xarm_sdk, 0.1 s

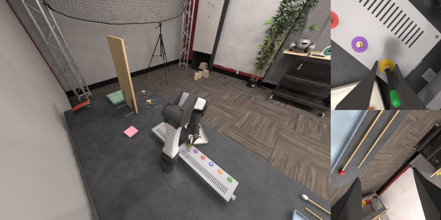R 363 -298 176, 74 4 -67, 37 81 46, 75. L 231 313 65, -26 -19 -95, -61 79 1, 24. Camera -112 70 656, 44 63 -64, 82 -57 0
right.set_servo_cartesian([363.3, -298.2, 176.1, 145.5, 35.5, 133.5])
right.set_gripper_position(850)
left.set_servo_cartesian([231.0, 313.1, 64.7, 179.4, -18.5, -142.3])
left.set_gripper_position(270)

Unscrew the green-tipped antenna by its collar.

right.set_servo_cartesian([363.4, -298.2, 176.1, 145.5, 35.5, 133.4])
left.set_servo_cartesian([230.6, 312.5, 65.4, 179.6, -18.7, -164.0])
